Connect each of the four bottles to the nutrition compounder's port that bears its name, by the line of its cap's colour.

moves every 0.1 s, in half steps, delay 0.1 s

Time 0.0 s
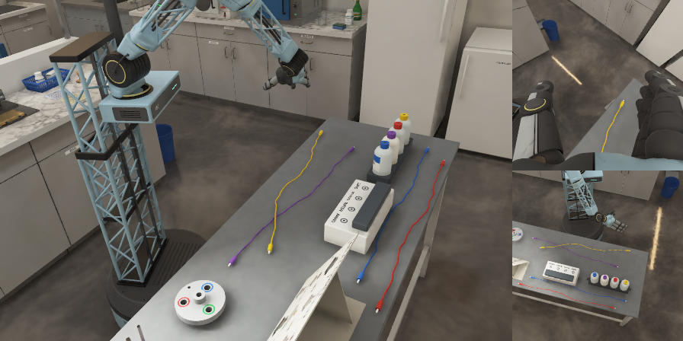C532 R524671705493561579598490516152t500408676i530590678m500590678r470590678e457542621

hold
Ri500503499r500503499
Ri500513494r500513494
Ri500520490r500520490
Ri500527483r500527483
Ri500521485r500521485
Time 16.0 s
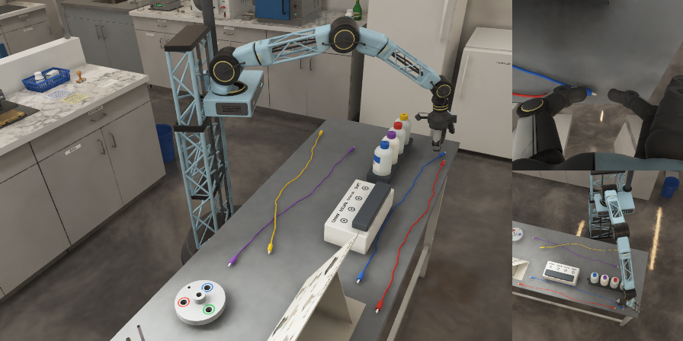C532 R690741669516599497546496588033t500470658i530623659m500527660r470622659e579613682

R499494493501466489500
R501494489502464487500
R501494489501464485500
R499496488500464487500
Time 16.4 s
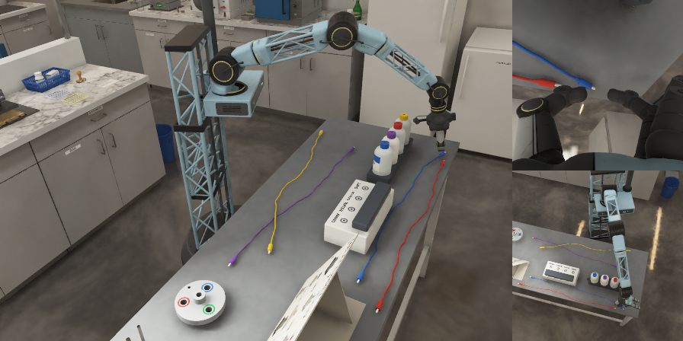C532 R690739667525597503521492598032t500471658i530623659m500526660r470622659e576609673

R500496491502464487500
R501496489502466487500
R499496488503466486500
R499496488503464486500
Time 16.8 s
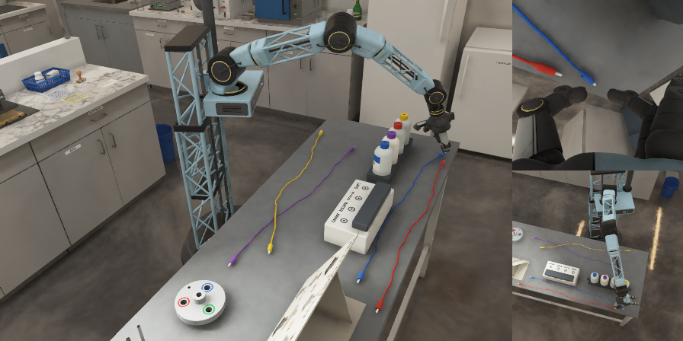C532 R690739665532594511493491599032t500471658i530623659m500526660r470622659e572608661

R499496488502466487500
R501498489501468489500
R501498494502476492500
R501496494503484495500
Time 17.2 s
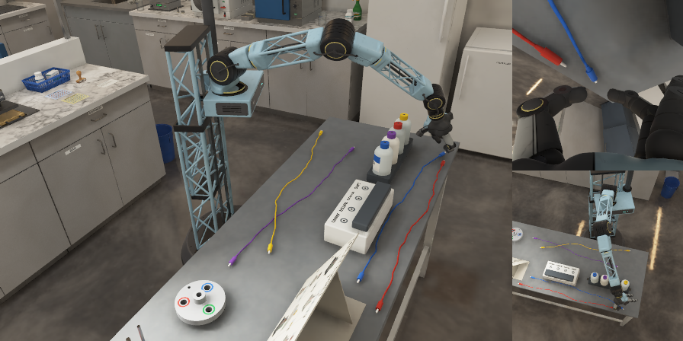C532 R690738664536591520469492595032t500471658i530623659m500526660r470622659e568611649

R501498498502492496500
R500500500
hold
hold
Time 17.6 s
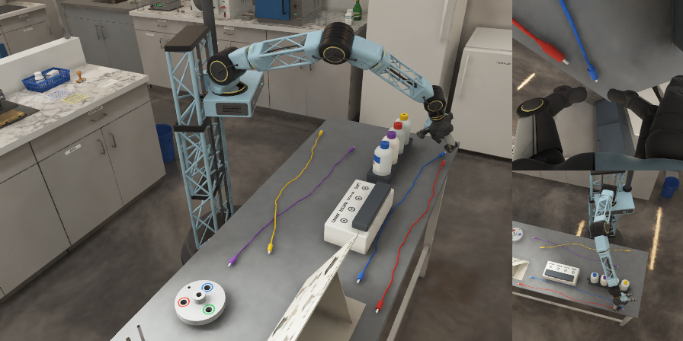C532 R690737663537591522466491594032t500471658i530623659m500526660r470622659e567612647

hold
hold
R501502503
R500502504
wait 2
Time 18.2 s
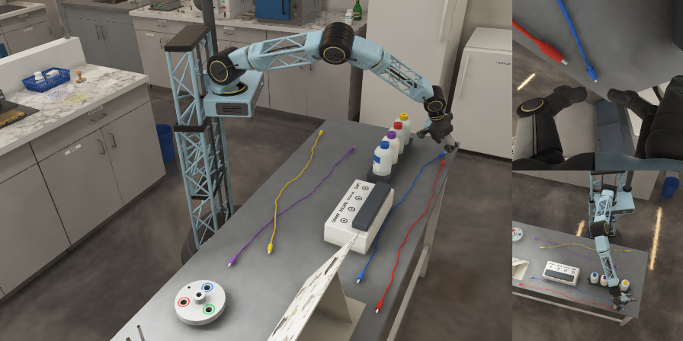C532 R690738664537591522466491594032t500471658i530623659m500526660r470622659e567613647

hold
R504506496500496500500i500502498m500499500r500502498
R509516491500492500500t500503499i500500499m500495498r500501499
R507532490t500501500i500502498m500499500r500502498
R503544495t500501500i500505496m500501500r500504496
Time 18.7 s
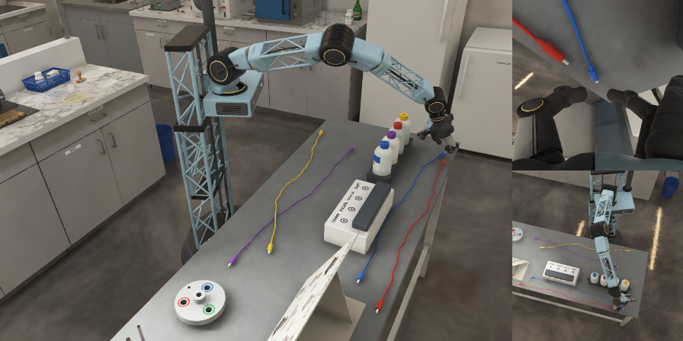C532 R692740663536591523463491592028t500472658i530620661m500524659r470621660e568618646

R499542502i500503497
R499534502i500503497
R500524500
R501520498
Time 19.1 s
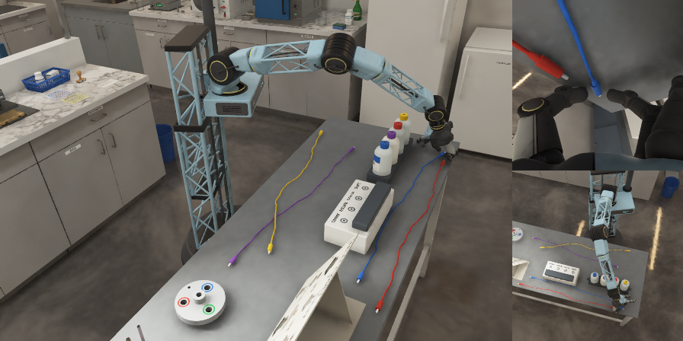C532 R692749662536591523463491592030t500473657i530624658m500526660r470622660e570623646

R498516499
R498514504t500498502
Rt500497503
hold
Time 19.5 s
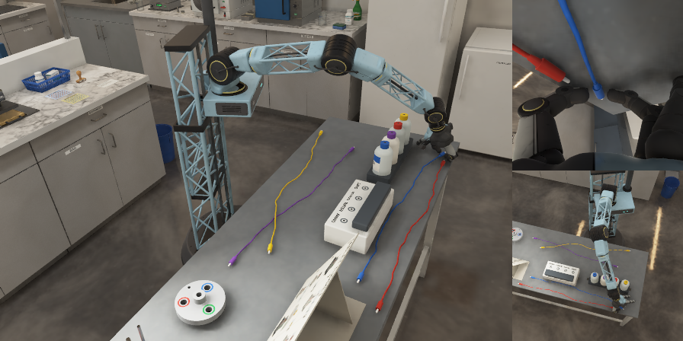C532 R692749662536590522463492592028t500474656i530624657m500526660r470622660e570623646

Rt500499503m500499500r500503497
Rt500502502m500495500
Rt500503502
Rm500495500
Rt500502502m500495500
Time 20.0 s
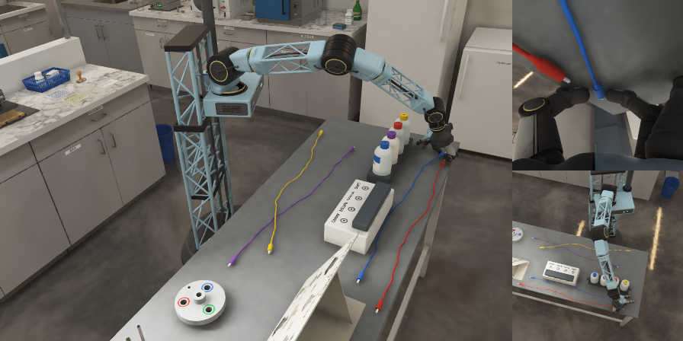C532 R692749662536591522463493592022t500476656i530624657m500521660r470621661e570623646

Rt500502502m500495500
Rm500495500
Rt500502502m500495500
Rt500503502m500495500
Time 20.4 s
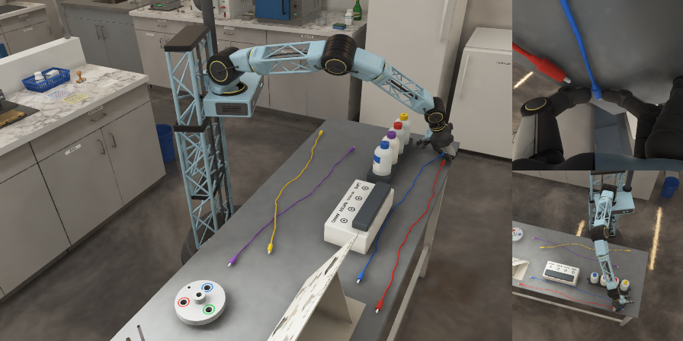C532 R692749662536591522463493592014t500478656i530624657m500516660r470621661e570623646

Rm500495500
Rt500499501m500499499
Rt500501500i500496503m500495497r500502498
Rt500503499i500493506m500492495r500498502
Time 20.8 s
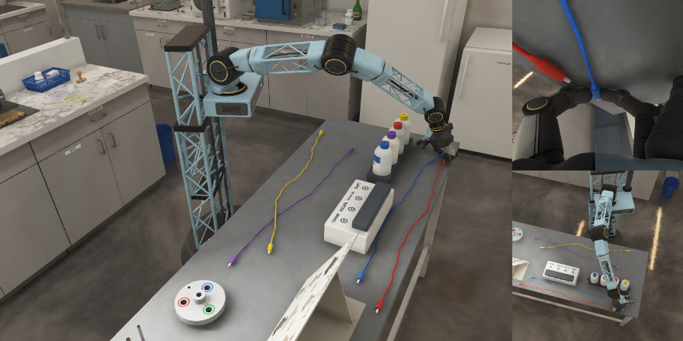C532 R692749662536590522463493592011t500479656i530624657m500513660r470621661e570623646

Ri500492506m500492495r500494505
Rt500505500i500492506m500492497r500492506
R497512501i500492506r500492506
Ri500492506r500494504
